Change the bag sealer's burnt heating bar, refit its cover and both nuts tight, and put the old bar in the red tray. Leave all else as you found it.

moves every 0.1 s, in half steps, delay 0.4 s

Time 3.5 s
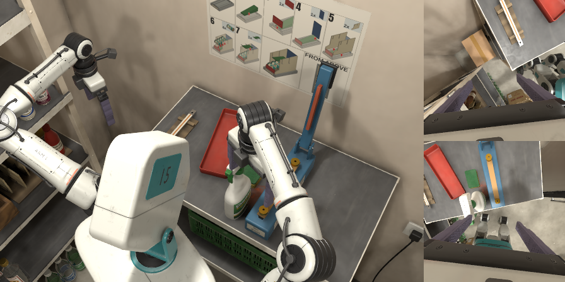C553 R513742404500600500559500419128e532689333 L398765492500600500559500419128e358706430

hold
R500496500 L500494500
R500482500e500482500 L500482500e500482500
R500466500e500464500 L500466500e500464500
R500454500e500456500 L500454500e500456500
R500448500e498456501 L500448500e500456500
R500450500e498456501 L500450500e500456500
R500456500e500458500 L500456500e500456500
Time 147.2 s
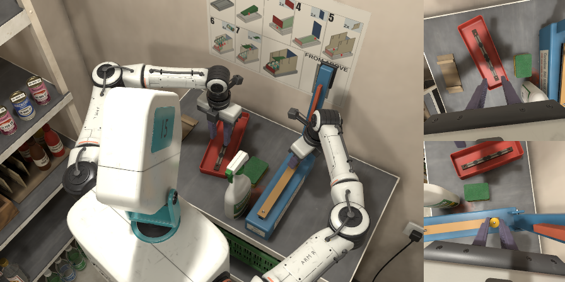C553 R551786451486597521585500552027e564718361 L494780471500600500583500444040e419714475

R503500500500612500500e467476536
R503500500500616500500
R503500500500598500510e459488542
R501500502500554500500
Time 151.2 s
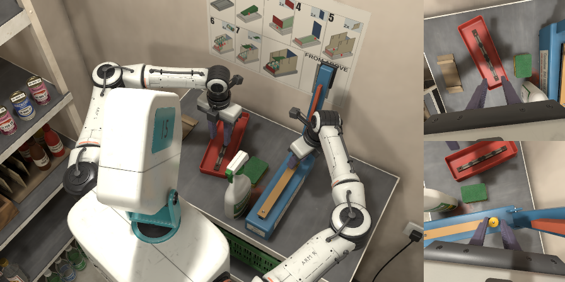C553 R552786452483597519577501564036e563719363 L494780471500600500583500444040e419714475

R504500502500608500490
R504500502500610500500
R503500500500612500500
R503500500498614501500e460480544
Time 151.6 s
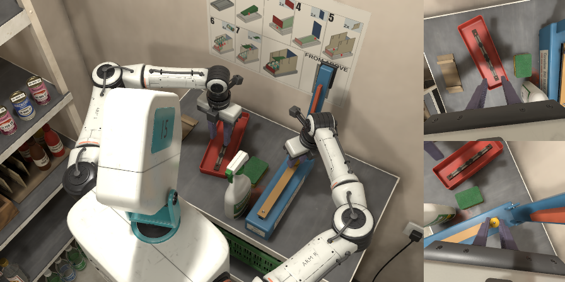C553 R552786451494597525597500523026e564715360 L494780471500600500583500444040e419715475

R503500500498610501510
R503500500500574500500
R501500502502524499500
R502500503502458499500e516496484
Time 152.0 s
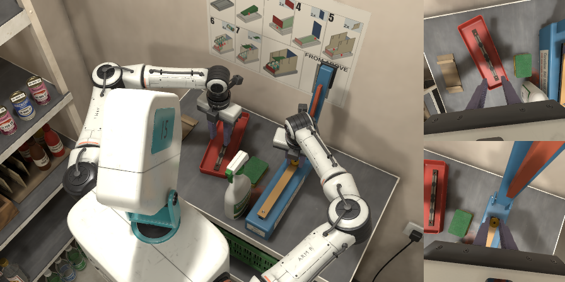C553 R552786451512597522588500452026e561711364 L494780471500600500583500444040e419715475

R500502500500406500500
R499500498500388500500
R498500501500388500500e535524463
R498500501500390500500
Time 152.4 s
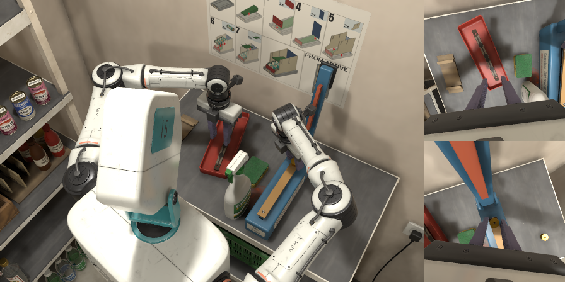C553 R552786452521597514555500416036e556709369 L494780471500600500583500444040e419715475

R498500501500390500500e513526488
R500500500500394500500
R500500500502396499500
R499502498502414499483
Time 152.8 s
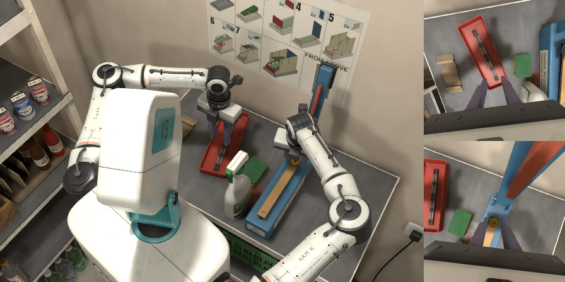C553 R552786452507597524596500473036e563712362 L494780471500600500583500444040e419715475

R499502498500450497500
R498500501499480498500
hold
hold
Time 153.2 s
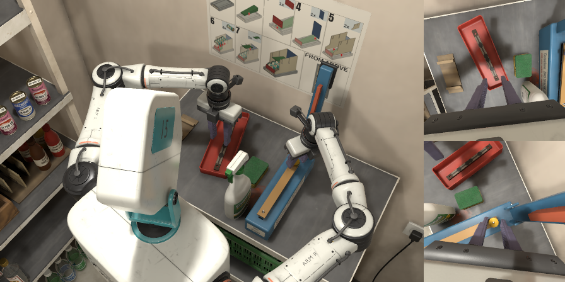C553 R552786452485597521582500558036e563720363 L494780471500600500583500444040e419714475

hold
hold
R502500503502544499490e512482482
R502498503502588499500
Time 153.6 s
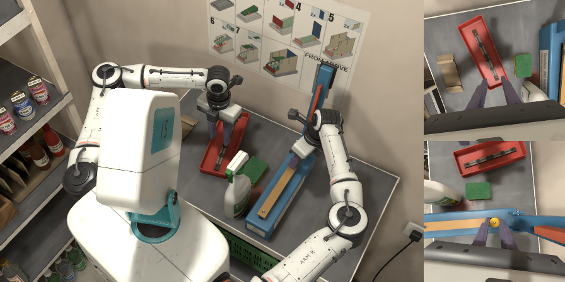C553 R552786451482597518572501570027e562720364 L494780471500600500583500444040e419714475

R502498503500604500500
R502498503500606500500e498468497
R502498503500610500500
R502500503500612500500e476470522
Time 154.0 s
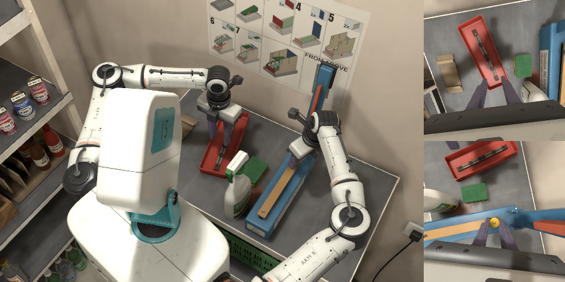C553 R552787451489597522590500544027e564717361 L494780471500600500583500444040e419715475

R504500502502614499500
R504500502502616499500e457478543
R504500502502598499510
R502498503502556499509
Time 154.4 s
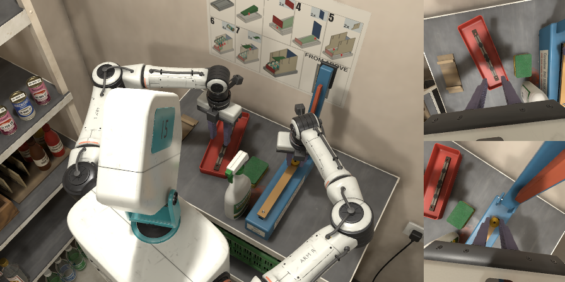C553 R552787451509597523593500464027e562711363 L494780471500600500583500444040e419714475

R502498503502498499500
R501500502500436500500
R502502499500398500500e541508458
R500502500500388500500
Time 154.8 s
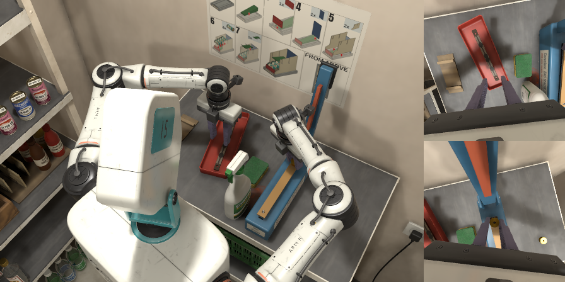C553 R552786452521597513551500414037e554708371 L494780471500600500583500444040e419715475

R498500501500388500500
R498500501500390500500e521526478
R500500500502392499500
R499500498502394499500
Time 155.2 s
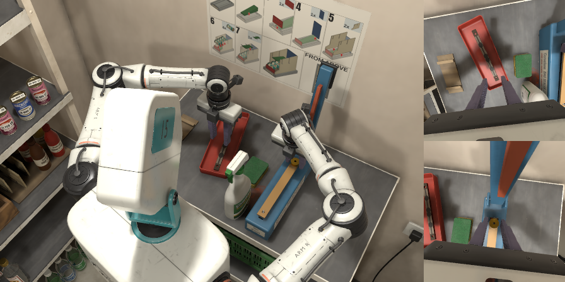C553 R552786452510597523592500461036e561710364 L494780471500600500583500444040e419714475

R499500498500398500483
R498500501500428500500
R498502501502468499500
R500500500500524497500e506488491
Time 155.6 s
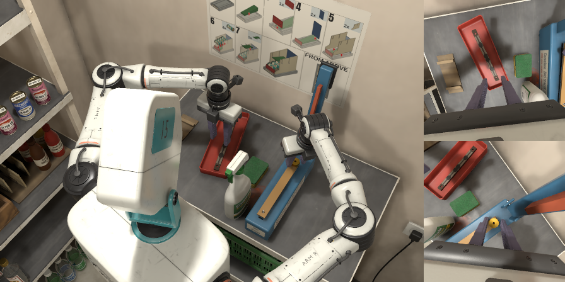C553 R552786452490597523591500541036e564717361 L494780471500600500583500444040e419715475

R506500501499574498500
R506500501500598500500e510468483
R506500501500606500500
R504500499500608500490
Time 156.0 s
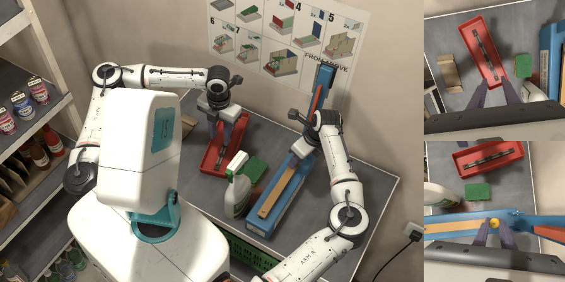C553 R551786452484597520579500561027e563719363 L494780471500600500583500444040e419715475

R503500500500610500500e478468521
R503500500500612500500
R503500500500616500500
R503500500500604500510e457488543
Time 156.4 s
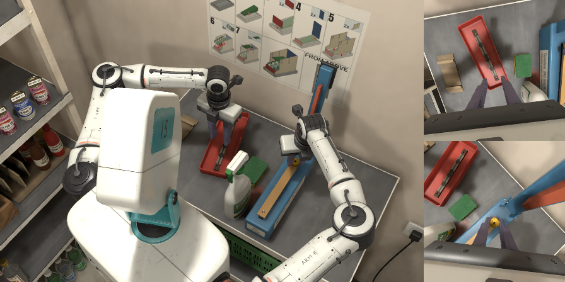C553 R552786452503597525599500488026e563713361 L494780471500600500583500444040e419714475

R501500502500564500500
R501500502500512500500
R501500502500448500500
R498500501500400500500e541508458
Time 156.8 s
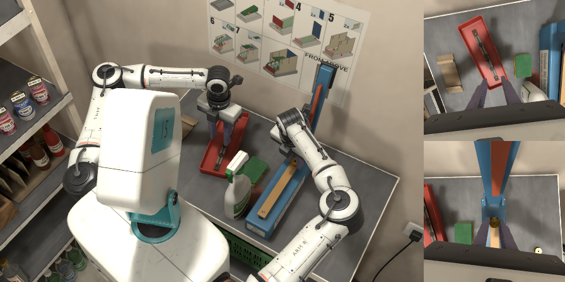C553 R552786452519597516565500424026e558709367 L494780471500600500583500444040e419715475

R497502500500386500500
R497500500500388500500
R498500501500390500500e522524476
R500500500500392500500
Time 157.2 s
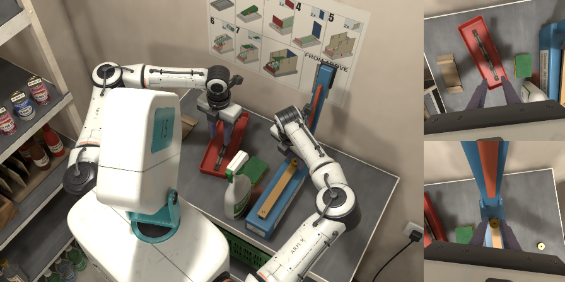C553 R552786452516597520579500439036e559709366 L494780471500600500583500444040e419715475

R500500500500394500500
R500502500500396500483
R498502501500420500500
R497500500502458499500
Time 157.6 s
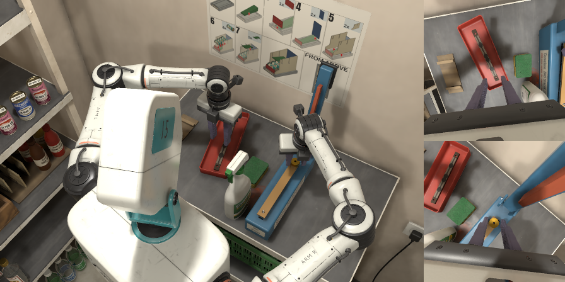C553 R552786452498597525600500508036e564713361 L494780471500600500583500444040e419715475

R500500500500512497500e502486496
R503500500499566498500
R505500504500596500500
R504500502500604500500
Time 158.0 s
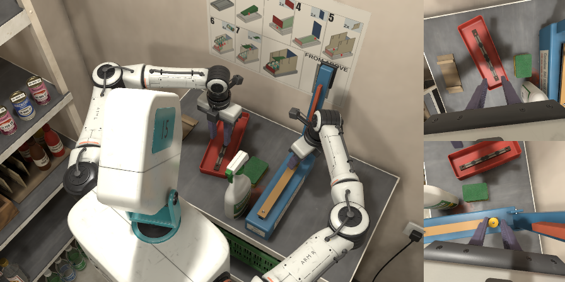C553 R552787452482597519573500568036e562720364 L494780471500600500583500444040e419715475

R504500502500606500500e492466503
R504500502500606500490
R503500500500606500500
R503500498501606502500e467476533
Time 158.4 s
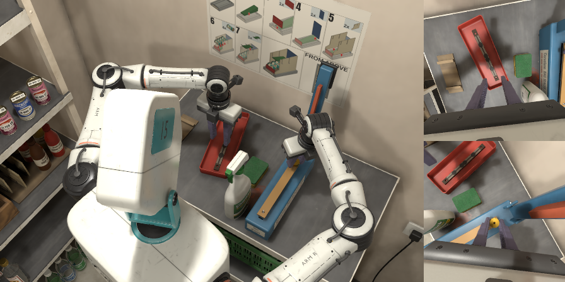C553 R552787452496597525599500514027e564715361 L494780471500600500583500444040e419715475

R502498499501578502500
R500498500500536500500
hold
hold
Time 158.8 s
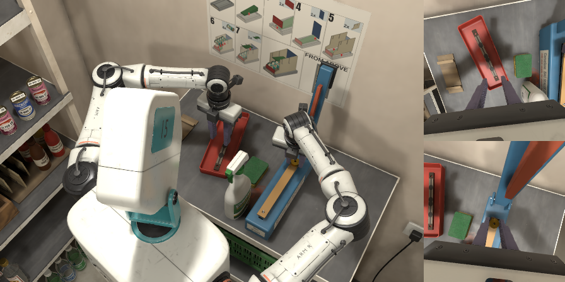C553 R552787452515597520580500440027e559709366 L494780471500600500583500444040e419715475

hold
hold
hold
hold
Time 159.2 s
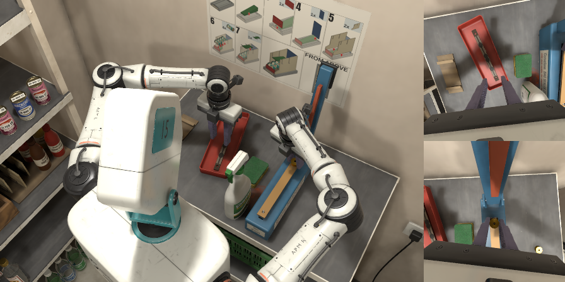C553 R552787452518597517570500429027e557708368 L494780471500600500583500444040e419715475

hold
R500498500501530502500
R500498500501556502500
R499498498500542500500
R497498500
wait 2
R498498501500502500513
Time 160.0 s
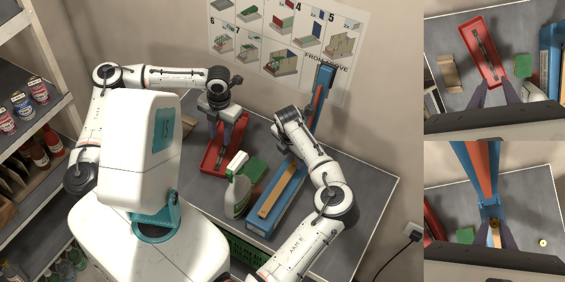C553 R552787452521597514554500416027e555708370 L494780471500600500583500444040e419715475

hold
hold
hold
hold
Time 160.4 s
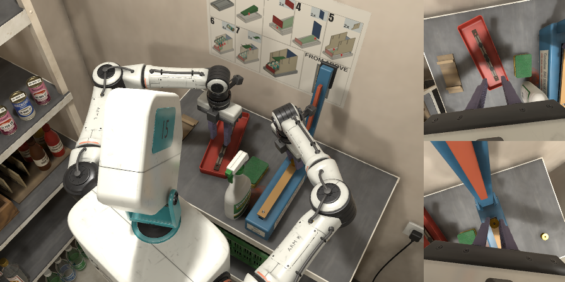C553 R552787452522597512549500413027e554708371 L494780471500600500583500444040e419715475

hold
hold
hold
hold
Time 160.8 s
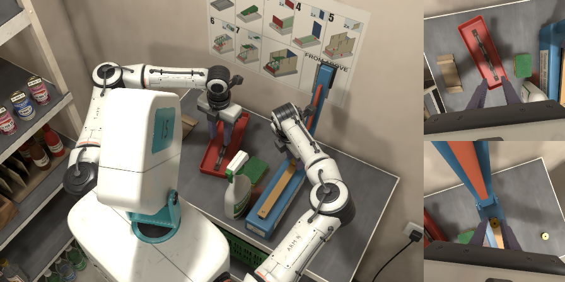C553 R552786452522597512548500412040e553708371 L494780471500600500583500444040e419715475

hold
R502502499
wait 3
R500478500
R503458493500494500500
R515466460500466500500e540470446
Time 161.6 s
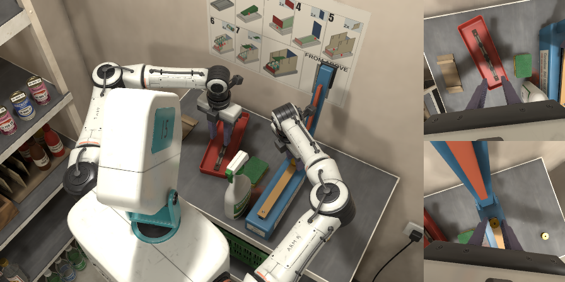C553 R552787452522597512548500412040e554708371 L494780471500600500583500444040e419715475

R528492423500434500500e575480402
R538514402500416500500e587502374
R537526394500408500500e578520365
R535530391498406501500e563532361
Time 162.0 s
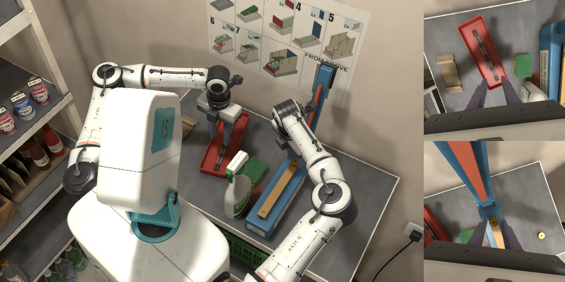C553 R553781448521597514557500418040e557704366 L494780471500600500583500444040e419715475

R535530388498406501500e545536367
R537532387498406501500e529540376
R536536393499410498500e515538391
R529552413499426498500e506536419
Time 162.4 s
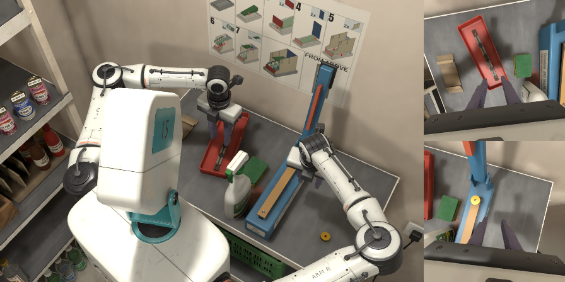C553 R561784429509597524593500464040e571705344 L494780471500600500583500444040e419715475

R520566439497448500500
R511560467497472500500
R505544489
R502522499
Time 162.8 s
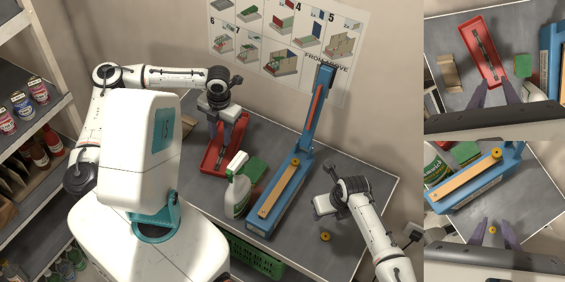C553 R569794403491597525593500536040e578716313 L494780471500600500583500444040e419715475

hold
hold
R500500500
hold
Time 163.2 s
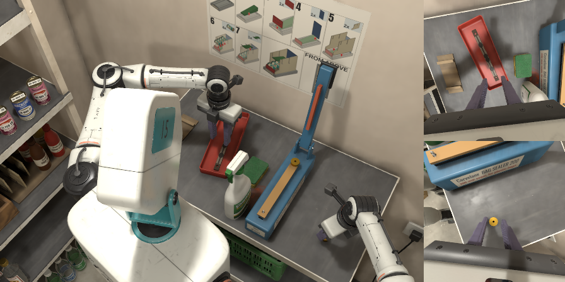C553 R570804399488597522588500547040e579720311 L494780471500600500583500444040e419715475

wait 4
R500512500
R499522498
R499524498
R500520500
R500512500
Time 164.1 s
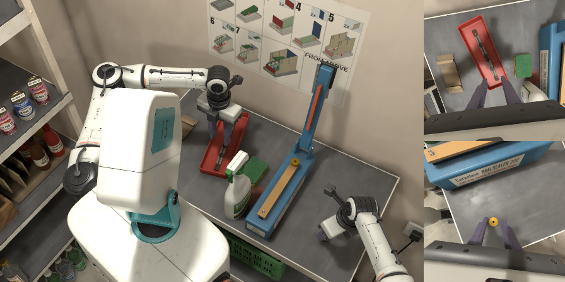C553 R570804399488597522588500547040e579721311 L494780471500600500583500444040e419715475

hold
hold
R500500500500500500460
hold
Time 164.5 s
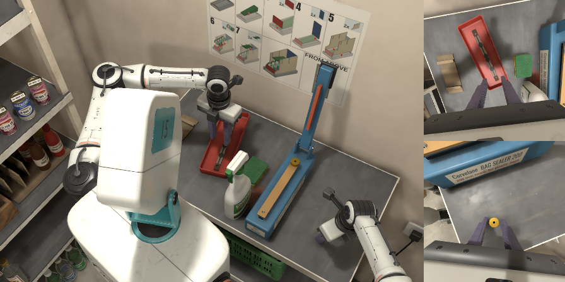C553 R570808399488597522588500547040e579722311 L494780471500600500583500444040e419715475

hold
hold
hold
hold
hold
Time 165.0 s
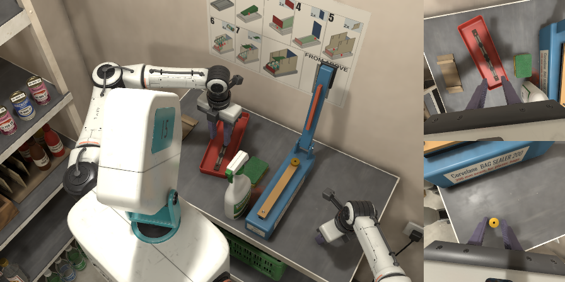C553 R570809399488597522588500547036e579722311 L494780471500600500583500444040e419715475

hold
R498478501500498500500
R493456500500494500500
R466442507500470500500e499474506
R434440515500440500500e499472530
R414440520500422500500e499478550
R405442522500412500500e497480561
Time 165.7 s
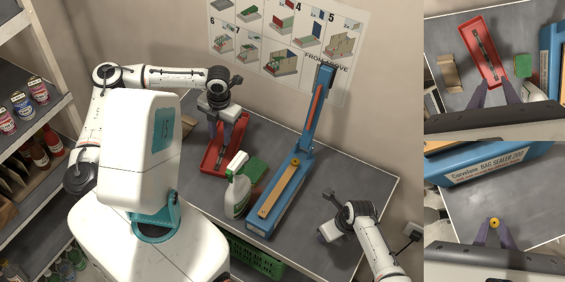C553 R570806399488597522588500548026e579721311 L494780471500600500583500444040e419715475

R402442521500410500500e493476572
R404444520500410500500e487476581
R404444520498410501500e480478588
R408446519500410503500e474480590
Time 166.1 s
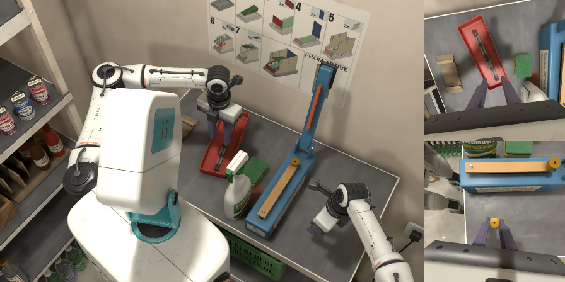C553 R555793402480597514557500582026e578716320 L494780471500600500583500444040e419714475

R420466518501422502500e471484580
R436490514501438502500
R463512507500464500500
R490524503
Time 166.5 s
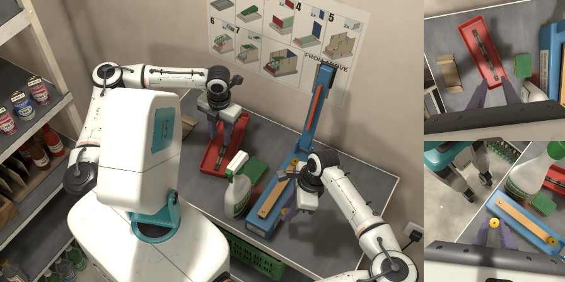C553 R534780406475597497491500600026e574710340 L494780471500600500583500444040e419714475

R500520500
hold
hold
hold
